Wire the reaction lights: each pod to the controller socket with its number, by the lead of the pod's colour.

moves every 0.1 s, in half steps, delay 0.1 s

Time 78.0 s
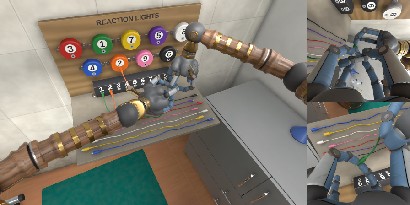C550 R536664413488598485421500561007t500487661i624500674m499514661r384500677e632605373 L524650397557534574459434562035t500527679i528500679m500473679r472500679e400616275

L527534533t500501500i496500500m500504500r499500500
L516534519t500502501i498500501m500502501r498500501
L509532511i498500501m500502501
L506524506t500499499i499500499m500501499r502500499
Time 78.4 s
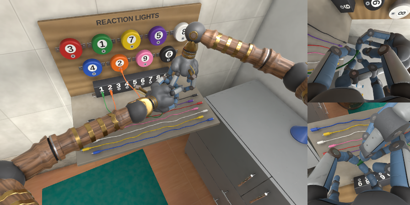C550 R536663413488598485421500561007t500487661i624500674m499514661r384500677e632605373 L530657405558534574459434562034t500529679i525500678m500475678r472500678e407622283

L502516503t500494498i495500497m500506497r508500497
L500508500t500491497i491500495m500509495r512500495
Li492500496m500508496
hold
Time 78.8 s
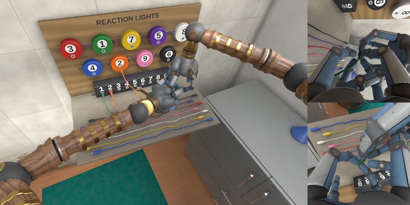C550 R536663413488598485421500561007t500487661i624500674m499514661r384500677e632605373 L531660406557534574459434562021t500522676i519500675m500482675r480500675e409625284

Lt500501503i504500505m500496505r496500505
Lm500495505r495500505
Lt500500502i503500504m500498504r497500504
Lt500496501i497500501m500503501r503500501
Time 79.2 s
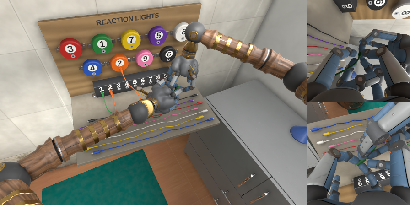C550 R536663413488598485421500561007t500487661i624500674m499514661r384500677e632605373 L531660406557534575459433562023t500522679i521500679m500480678r478500678e409625284

Lt500495500i495500500m500505500r505500500
Lt500495500i495500500m500505500r506500500
Lt500494500i494500500m500506500r506500500
Lt500495500i494500500m500505500r506500500
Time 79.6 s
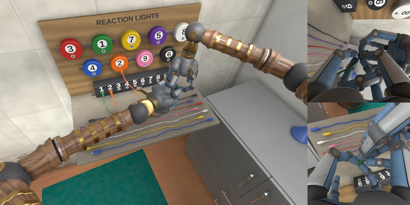C550 R536663413488598485421500561007t500487661i624500674m499514661r384500677e632605373 L531660406557534575459433562013t500517679i516500679m500485679r483500679e409625284

Lt500495500i494500500m500506500r506500500
L499502498i494500499m500506499r506500499
Lt500500499i493500499m500506499r507500499
Rt500507495m501491495 Lt500496498i495500497m500505497r505500497
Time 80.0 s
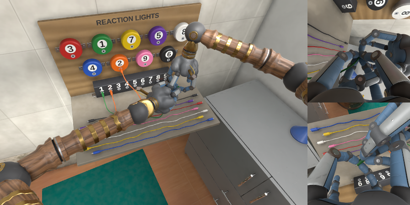C550 R536664413488598485421500561007t500487662i624500674m499514661r384500677e632605373 L531660406557534575459433562004t500513680i512500680m500489680r488500680e409625284

Lt500493496i490500494m500510494r510500494
Lt500489495i486500491m500513491r514500491
Lm500514492
Li486500492
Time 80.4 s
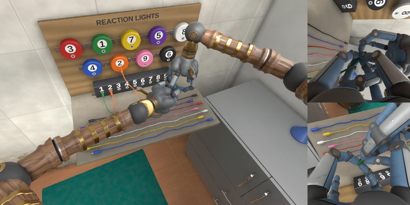C550 R536664413488598485421500561007t500488662i624500674m500514662r384500677e632605373 L531660406557534575459433562002t500511679i511500679m500490679r489500679e409625284

Rt500507495m500490493 L500500500
hold
L499502498
hold
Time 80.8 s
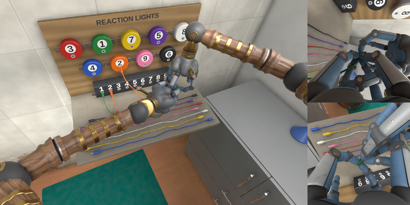C550 R536664413488598485421500561006t500488662i624500674m499514662r384500677e632605373 L531660406557534575459433562002t500511679i511500679m500490679r489500679e410625284

hold
hold
Rt500504498i503500498m501495497
Rt500499500i501500500m500499500
Rm500501500
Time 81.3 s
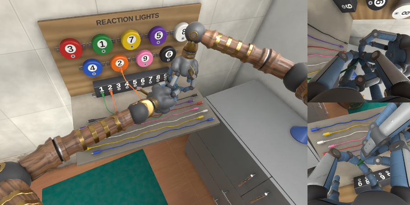C550 R536664413488598485421500561007t500487662i624500674m499514662r384500677e632605373 L531660406557534575459433562002t500511679i511500679m500490679r489500679e410625284

Rt500499499m500502499
Rt500498499i501500500m500502499
Rt500497500m500503500r498500499
Rt500496500i503500498m500503500r494500497
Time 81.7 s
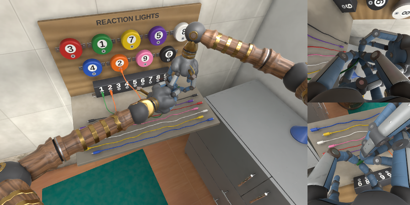C550 R536663413488598485421500561011t500485662i625500674m499516662r384500677e632605373 L531660406557534575459433562002t500511679i510500679m500490679r489500679e410625284

Ri509500494r485500492
Rt500498500i516500489m501502500r483500490
Rt500499501i513500491m501501501r484500490
R501498502t500499501i507500495r485500489
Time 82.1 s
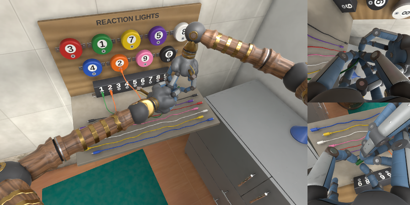C550 R536663413488598485421500561017t500481662i631500670m499519662r371500670e632605373 L531660406557534575459433562002t500511679i510500679m500490679r489500679e410625284

R506494506i505500496r489500492
R515482517i505500496
R525466530i506500495r497500498e519478500
R532448539r499500499e520466502
